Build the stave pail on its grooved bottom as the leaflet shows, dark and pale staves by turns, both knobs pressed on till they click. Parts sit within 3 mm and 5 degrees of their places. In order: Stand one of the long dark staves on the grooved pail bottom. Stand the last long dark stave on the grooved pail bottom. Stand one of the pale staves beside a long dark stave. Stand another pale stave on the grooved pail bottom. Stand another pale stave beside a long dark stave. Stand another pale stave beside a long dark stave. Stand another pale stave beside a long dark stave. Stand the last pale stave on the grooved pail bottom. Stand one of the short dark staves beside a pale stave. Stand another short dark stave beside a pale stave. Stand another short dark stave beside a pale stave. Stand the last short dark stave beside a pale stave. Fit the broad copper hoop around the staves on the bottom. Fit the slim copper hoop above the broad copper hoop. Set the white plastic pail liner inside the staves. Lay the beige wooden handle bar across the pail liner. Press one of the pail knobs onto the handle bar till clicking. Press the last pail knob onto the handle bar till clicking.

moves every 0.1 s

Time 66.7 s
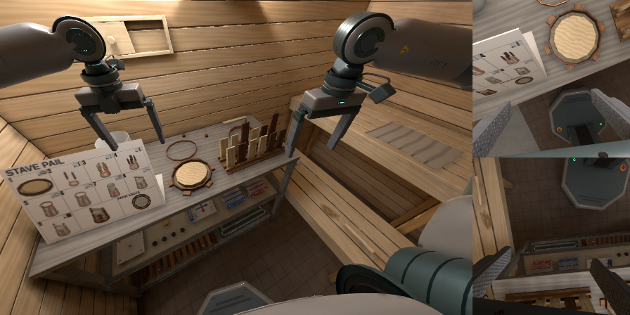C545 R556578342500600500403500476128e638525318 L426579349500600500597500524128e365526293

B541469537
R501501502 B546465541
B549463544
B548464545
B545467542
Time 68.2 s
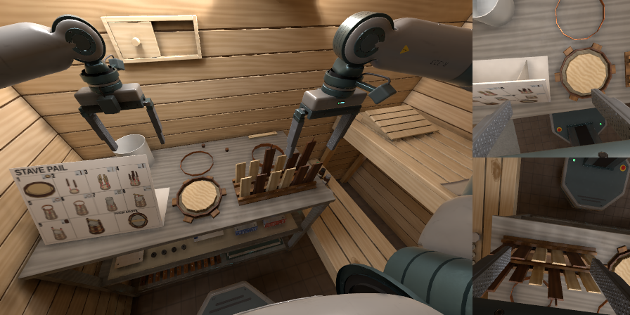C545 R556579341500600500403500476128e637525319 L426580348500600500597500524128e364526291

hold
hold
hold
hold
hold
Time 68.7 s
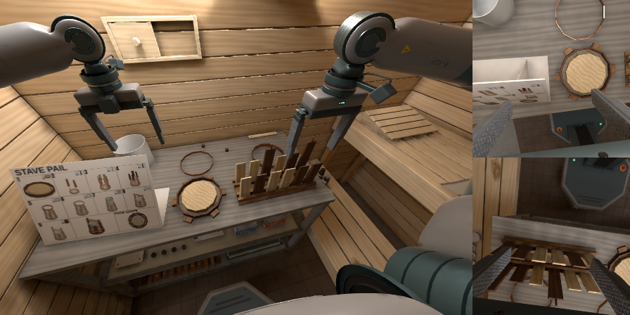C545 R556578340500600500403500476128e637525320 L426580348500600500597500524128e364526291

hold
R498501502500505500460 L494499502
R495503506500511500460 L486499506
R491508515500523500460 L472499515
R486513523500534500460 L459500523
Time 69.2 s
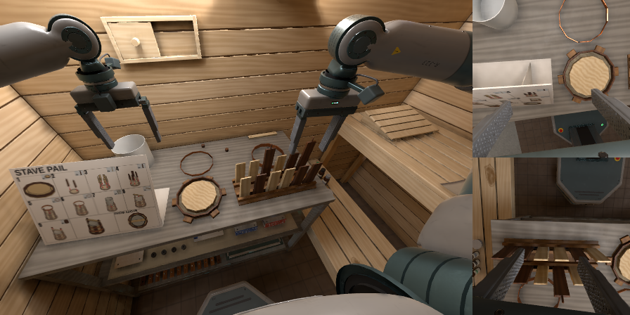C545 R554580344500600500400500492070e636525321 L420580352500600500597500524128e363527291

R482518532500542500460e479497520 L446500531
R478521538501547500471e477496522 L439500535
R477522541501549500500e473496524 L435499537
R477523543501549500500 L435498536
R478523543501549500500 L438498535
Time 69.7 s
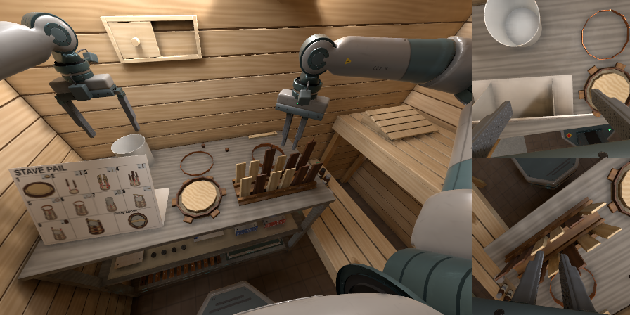C545 R546589360500600499417501556026e627523330 L395580366501600499597499524128e362529290

R478523543501549500500 L444499532
R480521539501549500500e471501522 L456499525
R482518534501546500500e474500519 L470499517
R487513525502537500500e480500514 L483498509
R491508517502526500500e486501510
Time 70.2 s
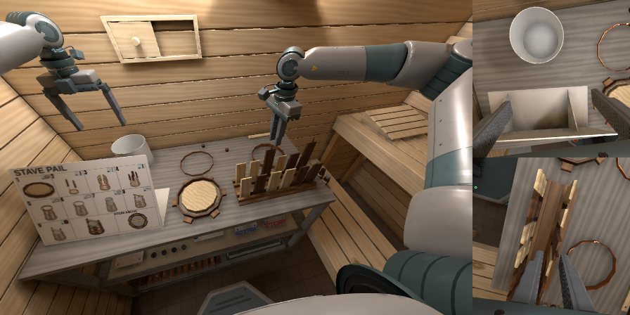C545 R538598374501600499467501594026e616524338 L380580375501600499597500524128e365530293

R496504508501515500500e491501506
hold
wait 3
R500499499
L501499498
R500498498 L501498497
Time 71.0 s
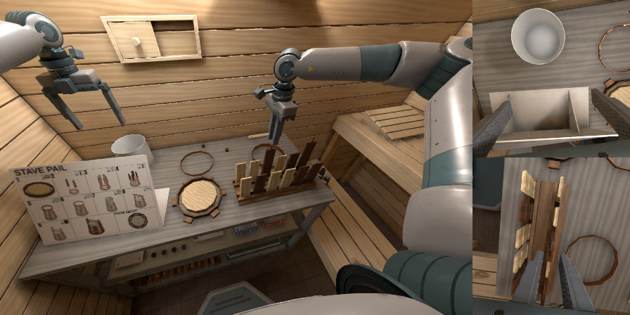C545 R538598376500600500476500597026e614524339 L380580375500600500597500524128e365530293

hold
hold
hold
hold
R501506499
R501514499
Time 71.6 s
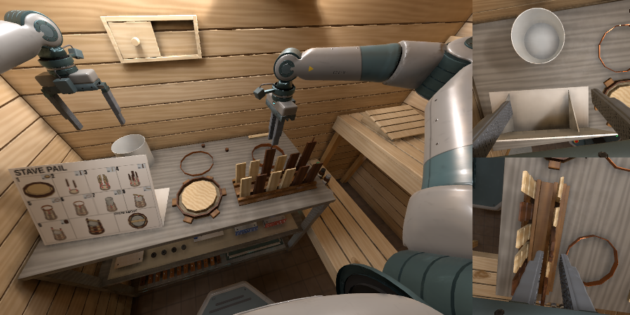C545 R538598376500600500475500597026e614524339 L380579375500600500597500524128e365530293

R501523498
R500529499501500501500
R500532499
R500533499
R500529499
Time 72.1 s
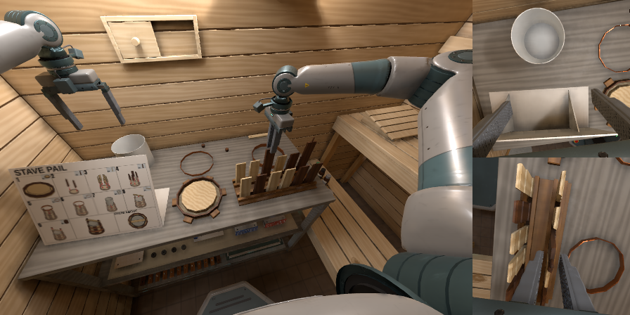C545 R538610376500600500475500597026e615530341 L380579375500600500597500524128e365530293

R501524499e497509504
R500515499e497505503
R500507499
hold
hold
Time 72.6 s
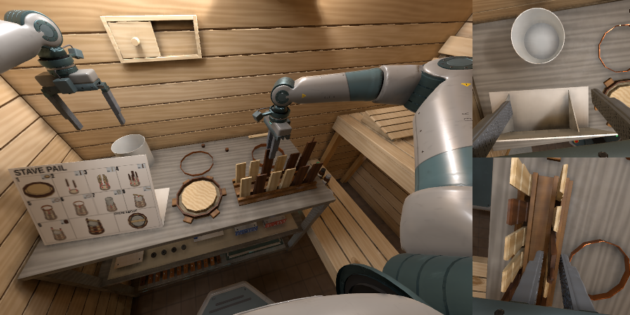C545 R538617376500600500476499597026e614532341 L380579375500600500597500524128e365530293

hold
R501499499500500500474
hold
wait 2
R500498499
R500491499
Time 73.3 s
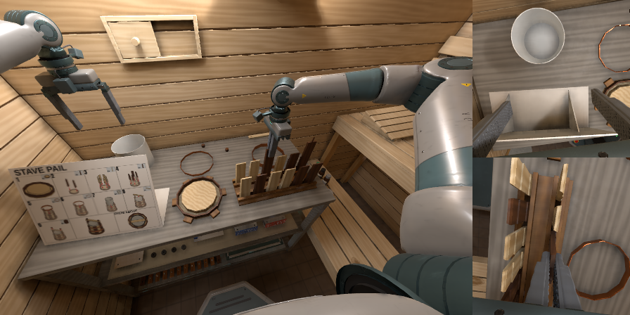C545 R538617376500600500476500597007e614532341 L380579375500600500597500524128e365530293

R500481499
R499472500
R497468503500501500500
R490469514500505500500
R480473527500510500500
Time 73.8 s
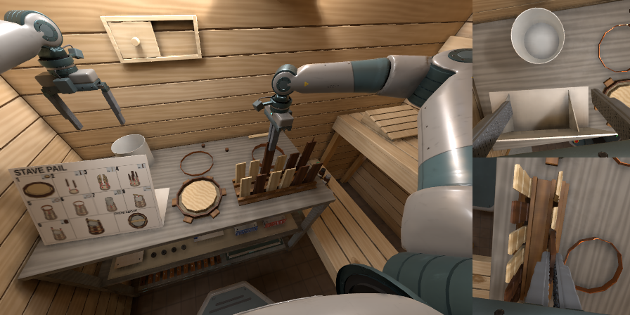C545 R537607378499600501477499597007e613528341 L380579375500600500597500524128e365530293

R466478536500516500500e454487521
R453480539500522500500e442486524
R442485529501527499500
R435490514501531500500
R430497495501535500500
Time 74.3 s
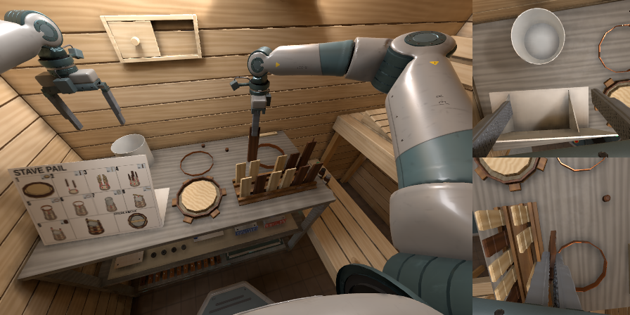C545 R518600391500600499509501600007e592523349 L380579375500600500597500524128e365530292

R428502480501538500500
R432506467501542500500e443490509
R437508458501545500500e448488505
R448509450500548500500e457486501
R458508444500550500500e464484498
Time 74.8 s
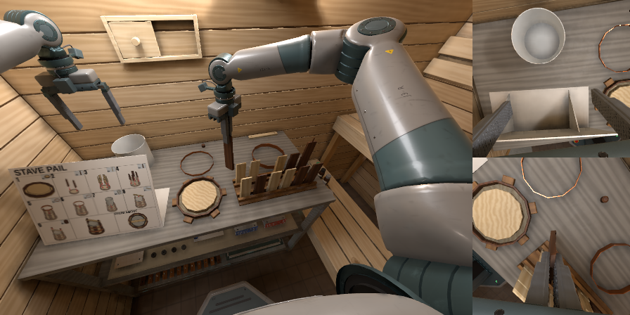C545 R490602378501600500564499577007e570518352 L380579375500600500597500524128e365530292

R469506442500550500500e471481495
R477504443500547500500
R485501452500536501500
R491499464500523500500
R496498478
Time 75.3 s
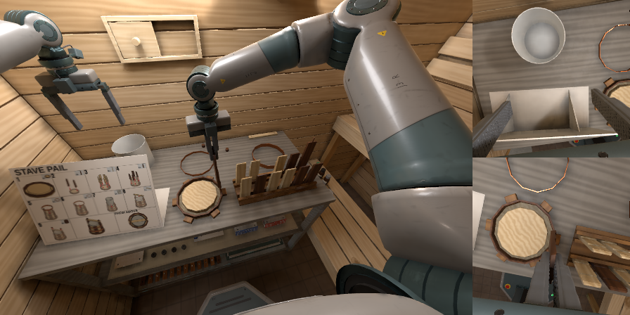C545 R480604358501600500596499529007e561509350 L380579375500600500597500524128e365530293

R499499490499505500500
R501499496
hold
hold
hold
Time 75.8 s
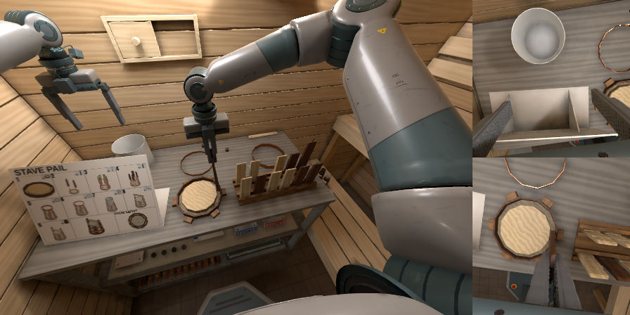C545 R480604355501600499597499525007e560509350 L380579375500600500597500524128e365530293

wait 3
R502499500
hold
R502499499
hold
hold
R501503500501500501500
R501508500
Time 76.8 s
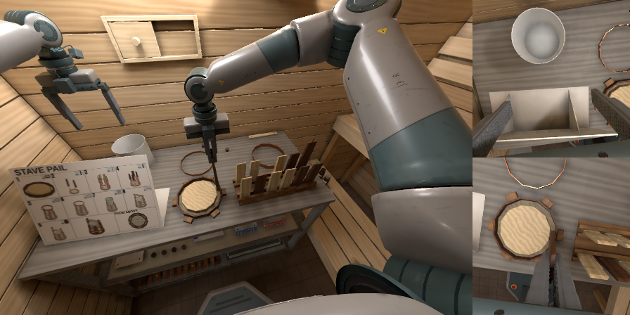C545 R480605355501600500597499525007e560509350 L380579375500600500597500524128e365530293

R501514500
R501517500
R501518499
R501518499
R501516499
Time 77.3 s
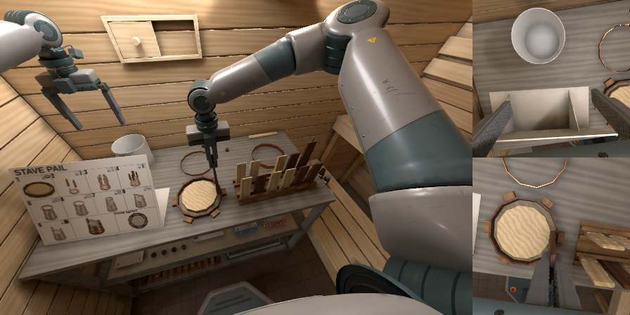C545 R480612355500600500597500525007e559513351 L380579375500600500597500524128e365530293

R501515499
R501513499
R501511499
hold
hold
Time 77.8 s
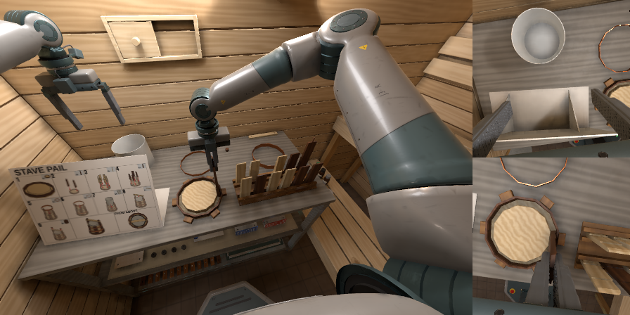C545 R480617355500600500597500525007e558516352 L380579375500600500597500524128e365530292

hold
hold
hold
R502500499500500500519
hold
hold
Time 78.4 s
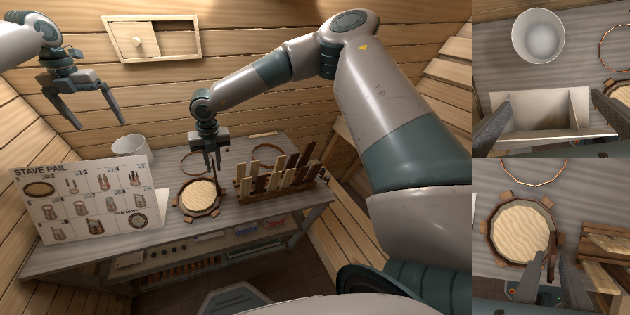C545 R480617355500600500597500525026e558516352 L380579375500600500597500524128e365530293

hold
R501495499
R501488499
R501476499
R501463499
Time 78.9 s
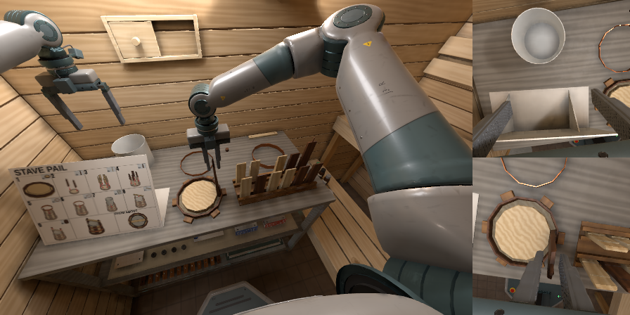C545 R480612355500600500597500525026e559514352 L380579375500600500597500524128e365530292

R502456499
R503456499e507479491
R510462502500503500500e512481491
R521471506500507500500e521485492
R538480511500513500500e535490493
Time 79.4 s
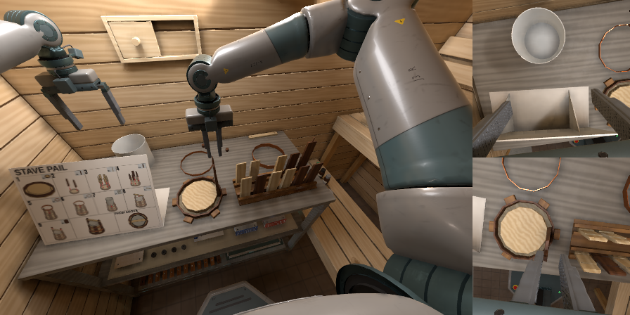C545 R484597357500600501598500520026e564505348 L380579375500600500597500524128e365530293

R555484516500519500500e550493491
R568488519500525500500e560497489
R574491520499529500500e563499486
R576495521499532500500
R575497521500534500500
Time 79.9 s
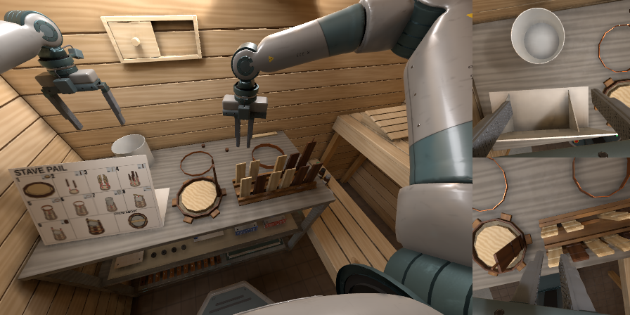C545 R511593365499600500598501482026e588503343 L380579375500600500597500524128e365530293

R575499522500535500500
R575499521500536500500
R575500521499537499500e556520480
R575500521500537499500
R575501522500536499500e549529481
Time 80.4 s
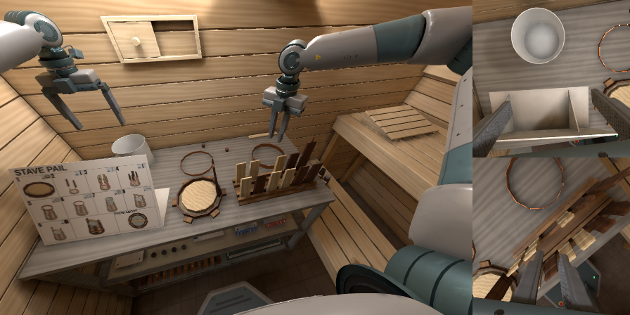C545 R542593375499600500576501435026e613509334 L380579375500600500597500524128e365530293

R575502522500536499500e546529480
R576504522500534499500
R575505522500533499500e537528480
R572508520500529499500e532529482
R565510518500525499500
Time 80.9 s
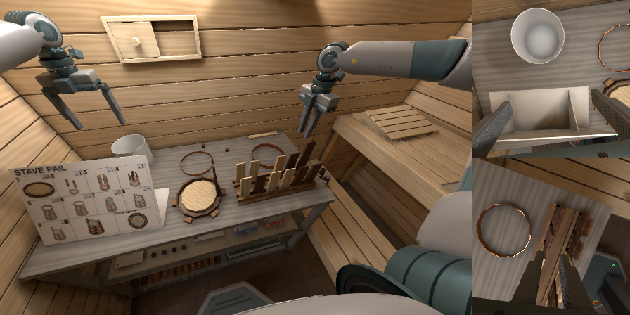C545 R572596384499600500538500408026e631521324 L380579375500600500597500524128e364530293

R553514514500518499500
R535517510500512499500
R519523505
R508529502501503499500
R502532500
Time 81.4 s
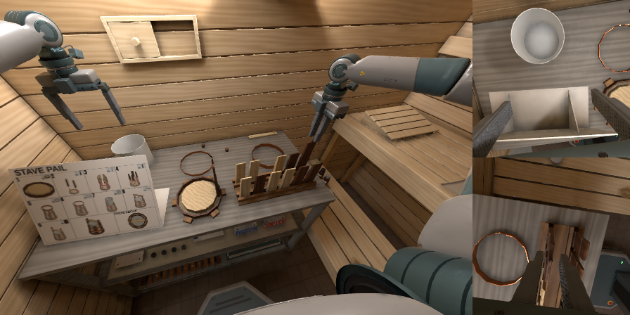C545 R584605388500600499525500403026e637528321 L380579375500600500597500524128e365530293

R500531499
R500527498 L500499498
R500522498
R500517498
R499513499
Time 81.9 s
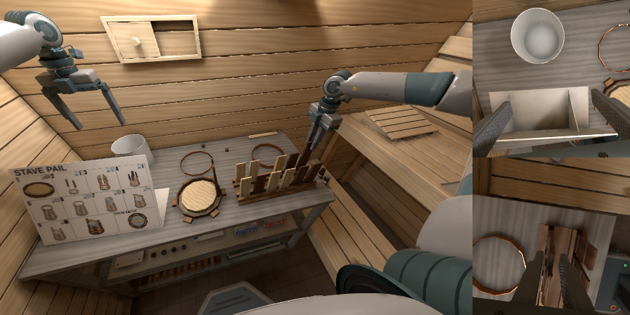C545 R584616388500600500524500403026e637532322 L380579375500600500597500524128e364530293

R499509499
R499505499
hold
hold
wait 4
R498498499
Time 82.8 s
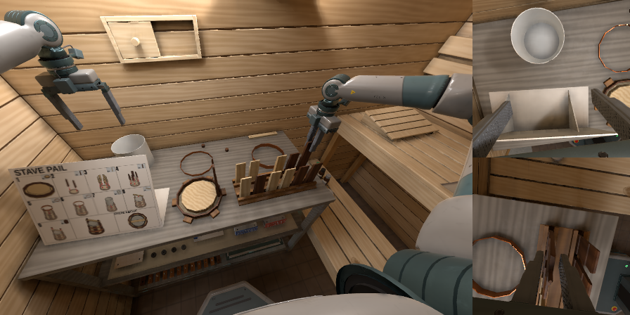C545 R584618388500600500525500403026e637533322 L380579375500600500597500524128e364530293

hold
hold
R499499498
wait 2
R500497499
R500496499
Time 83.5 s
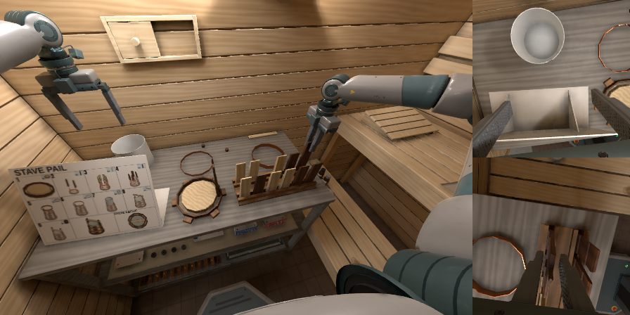C545 R584617388500600500525500403026e637533323 L380579375500600500597500524128e364530293

R500495500
hold
hold
hold
R500499498500500500474
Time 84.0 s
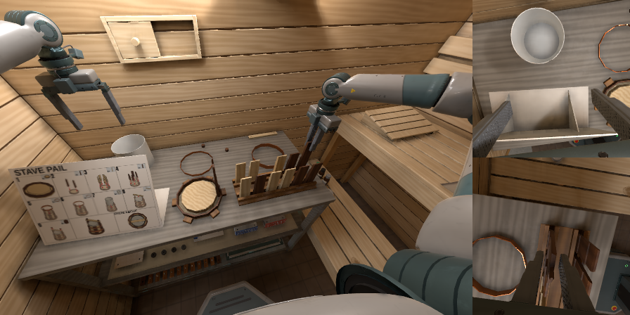C545 R584617388500600500525500403023e637533323 L380579375500600500597500524128e364530293

hold
hold
hold
R499498499
R499491499
R499483499
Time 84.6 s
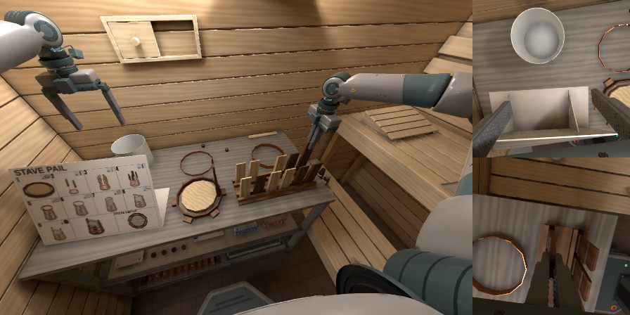C545 R584616388500600500525500403007e637533322 L380579375500600500597500524128e364530293

R500473499
R499468501500499500500
R495471509500497500500
R488477517500493500500
R476484521500486500500
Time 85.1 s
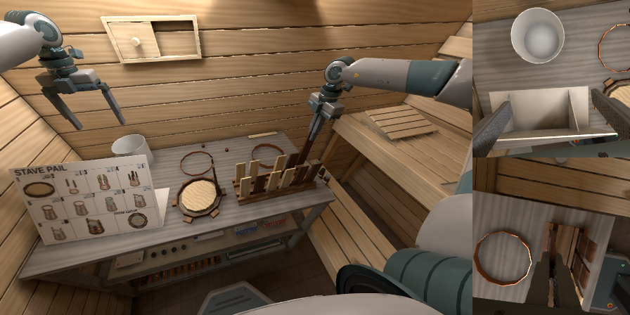C545 R582605392499600500529500404007e635530324 L380579375500600500597500524128e364530293

R463489519500481500500
R447492510501476500500
R434495499501473500500e461488529
R426497490501472500500
R422498484501473500500
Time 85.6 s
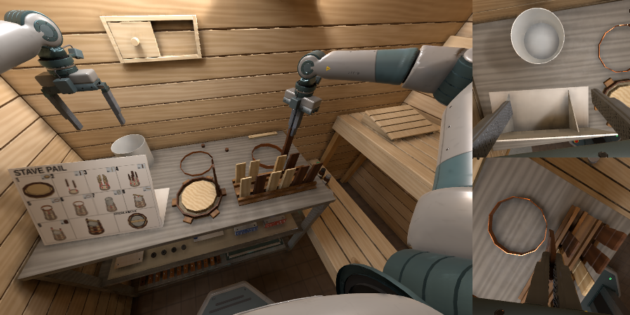C545 R558603394500600500561500421007e621525334 L380579375500600500597500524128e364530292

R422499482500474501500
R422499482500474501500
R422499483500474501500e447493527
R422498483500474500500
R421496484500475500500
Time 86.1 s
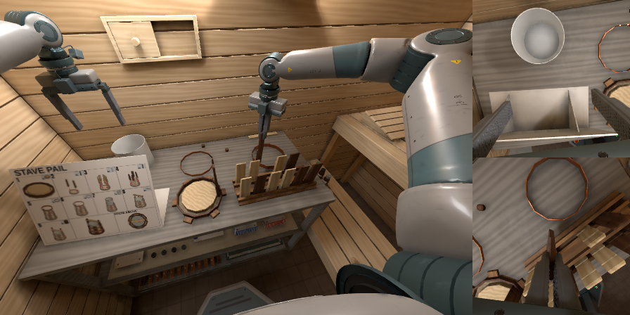C545 R526603387500600500586500449007e602522345 L380580375500600500597500524128e365530292

R421495485500475501500
R421495485500475501500
R422495484500474501500
R423495482501475501500e432500513
R424495479501475501500e432499509
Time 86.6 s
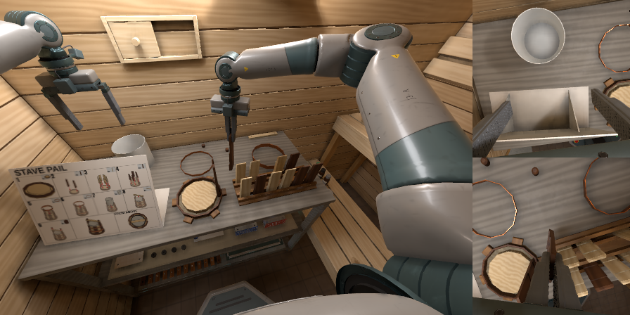C545 R493601381500600500598500483007e576521353 L380580375500600500597500524128e365530292

R425497474501477501500
R427498468500478501500
R430500462500480501500
R434501457500482501500
R437502451500484500500
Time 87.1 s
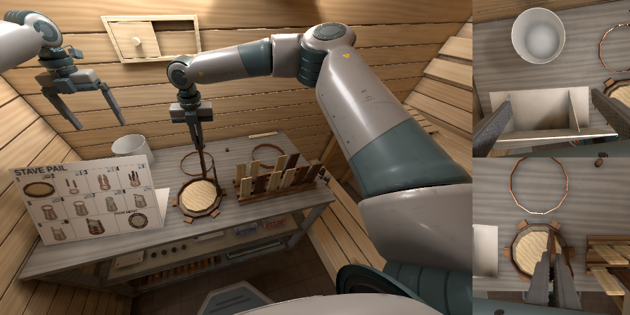C545 R464601367500600500599500512007e550520353 L380580375500600500597500524128e365530292

R440503448500487500500
R446504449500490501500
R452504452500493501500
R463503461
R474502471
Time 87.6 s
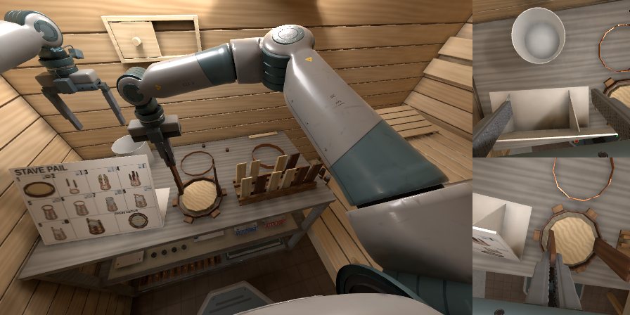C545 R443603348500600500597500524007e528521349 L381580375500600500597500524128e365530293

R486501483
hold
hold
R501499498
hold
hold
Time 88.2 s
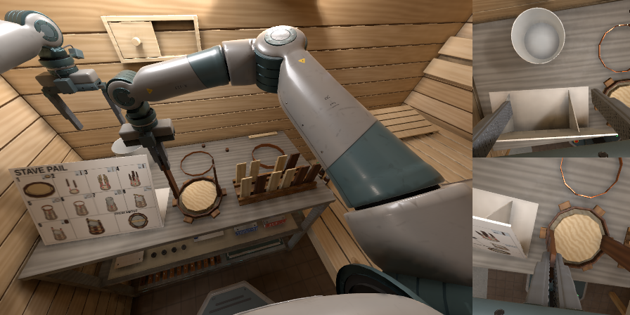C545 R440603345500600500597500524007e524521348 L381580375500600500597500524128e365530293

hold
hold
R503499500
hold
hold
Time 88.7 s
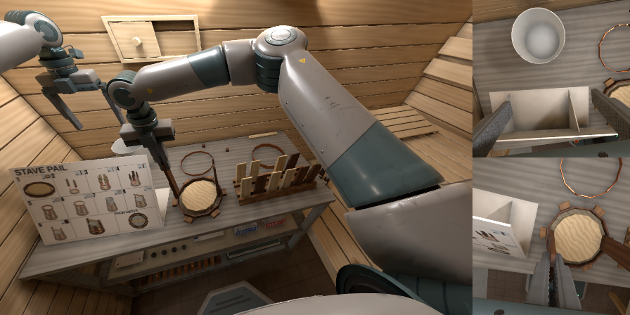C545 R440603345500600500597500524007e525521348 L381580375500600500597500524128e365530293

hold
hold
R502504499
R503510499e496504500
R503516499e496508501
R502517499
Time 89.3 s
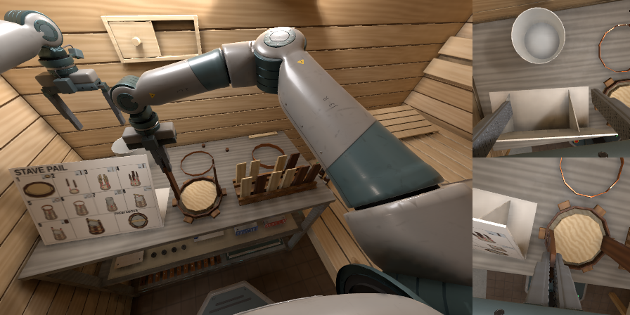C545 R441607345500600500597500524007e524522348 L381579375500600500597500524128e365530293

R501517499
R501517499
R501517498
R502516498
R502513499
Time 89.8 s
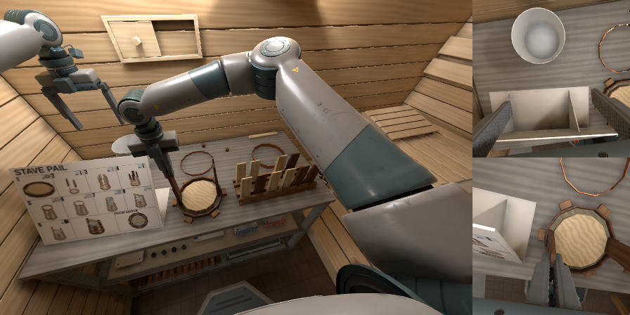C545 R441614345500600500597500524007e524526349 L381579375500600500597500524128e365530293

R501510499
R501506499
hold
hold
hold
R502500499500500500519
